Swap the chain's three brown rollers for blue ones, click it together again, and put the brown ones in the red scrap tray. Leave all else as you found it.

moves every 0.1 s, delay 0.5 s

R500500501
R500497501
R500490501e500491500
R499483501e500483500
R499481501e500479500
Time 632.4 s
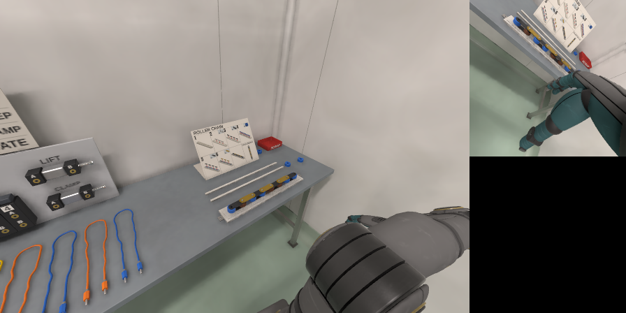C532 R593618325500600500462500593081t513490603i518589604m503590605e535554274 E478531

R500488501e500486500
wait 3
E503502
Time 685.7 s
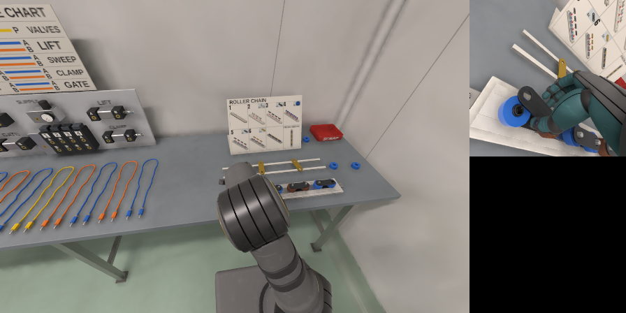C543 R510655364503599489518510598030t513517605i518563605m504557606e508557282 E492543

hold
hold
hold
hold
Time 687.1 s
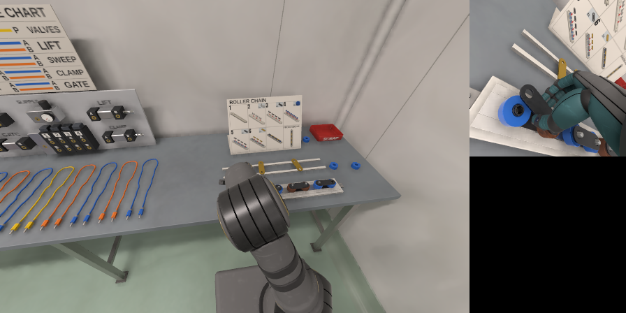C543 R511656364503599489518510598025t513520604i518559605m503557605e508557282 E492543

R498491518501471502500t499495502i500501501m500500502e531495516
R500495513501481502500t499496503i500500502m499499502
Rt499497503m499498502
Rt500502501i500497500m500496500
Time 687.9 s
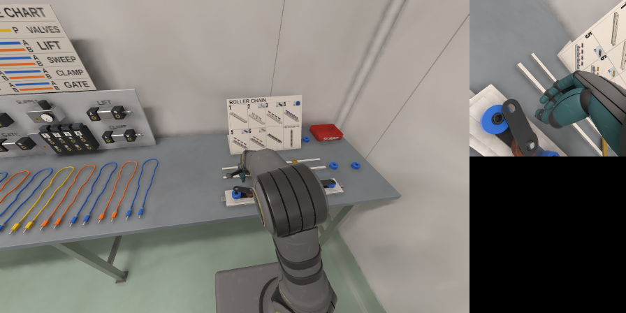C543 R509647370505599491483510598009t513529604i518553605m504550605e520554284 E492543

R501503493503511501500t500482500i500516500m500517500
R502504492503512501500m500512500
R502505492503512501500i500506500
R502505493503512501500
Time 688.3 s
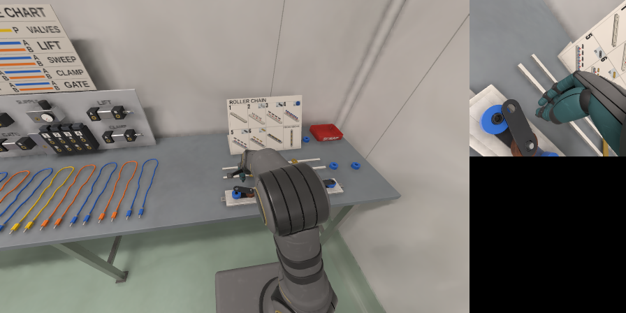C543 R510647370504599491483510598002t513533605i518549606m503546605e521554285 E492543

R501504493503512501500
R502504493503513501500t500499500
R502504493503513500500
R502504493503512500500
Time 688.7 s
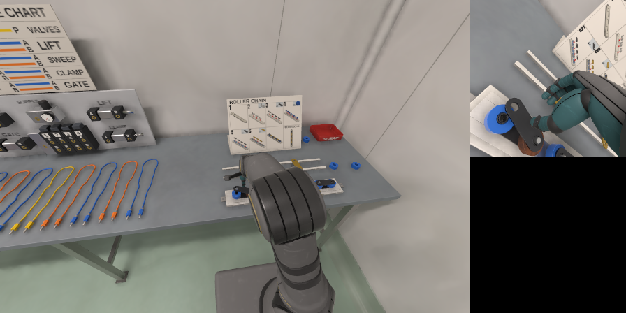C543 R510648368502600494496506600035t513516605i518564606m503563605e518553282 E492543

R501505495503509500500
R501507497
R501509499
R501510500
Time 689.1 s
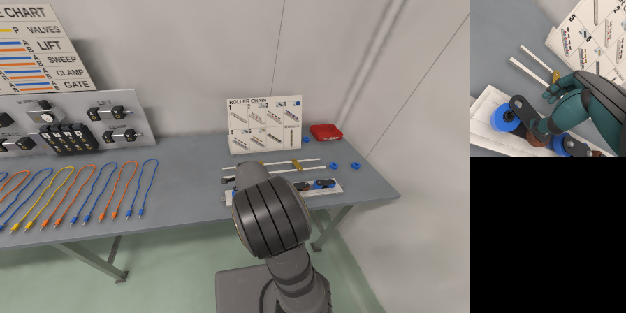C543 R510650365500600497511503599038t513514605i518565606m503565605e513554278 E492543

R501510500
R501508501
R501506500
R500503501
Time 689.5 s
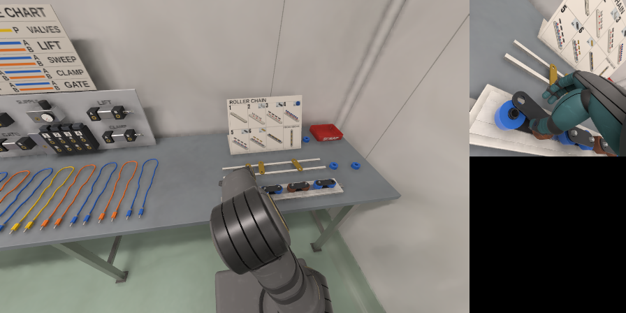C543 R510652364500600501521499598038t513514605i518565606m503565605e506557275 E492543

hold
hold
hold
Rt500505500i500495500m500496500
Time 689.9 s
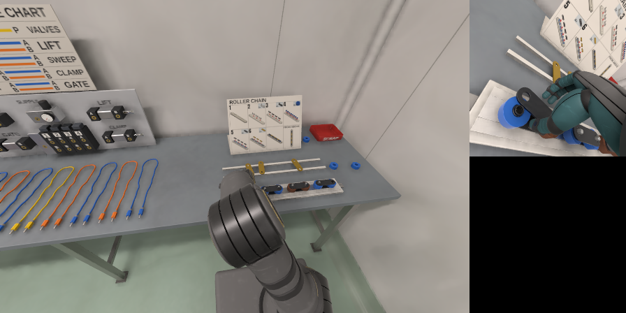C543 R511655363500600500521499598038t513514605i518565606m503565605e505558277 E492543

Rt500506500i500494500m500495500
Ri500494500m500495500
Rt500505500i500494500m500495500
Rt500505500i500494500m500495500
Rt500500499i500499500m500495500
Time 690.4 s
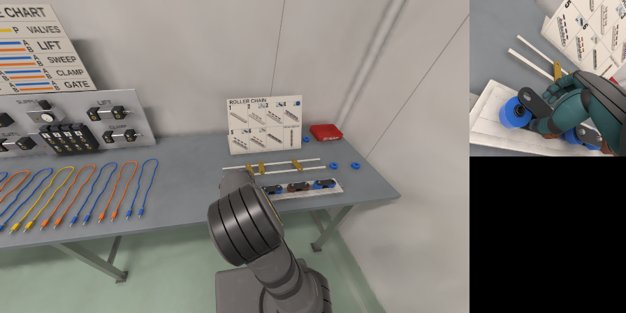C543 R510656364500600501521499598037t513514605i518564606m503564605e505558278 E492543

R501500500t500502499i500497499m500499499
Rt501508498i500494498m500499499
Rt501514497i500491498m500498499
Rt501517496i500490497m500496498
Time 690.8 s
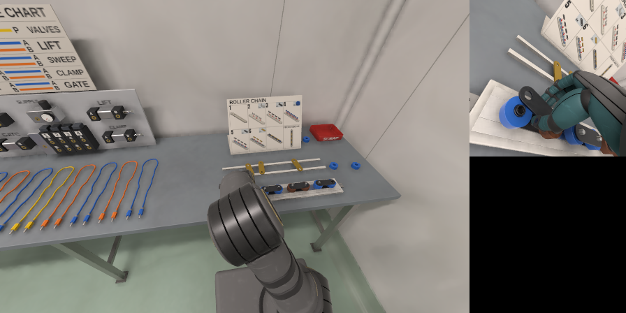C543 R510656363500600501521499598027t513519605i518558606m503559605e505558278 E492543

Rm500496499
Ri499490497
hold
hold
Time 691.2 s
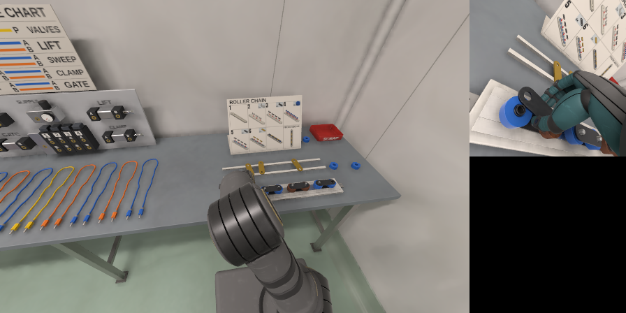C543 R510656363500600501521499598025t513519604i518557605m503557605e505558278 E492543

R501499501
R501497501t502514497
R501496501
R501495500
R501495500
R501495500
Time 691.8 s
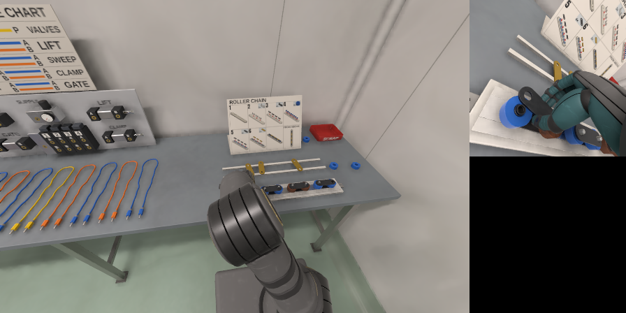C543 R510656363500600501521499598024t513520604i518556605m503557605e505558278 E492543

R500494500
R500493500
R501494501
hold
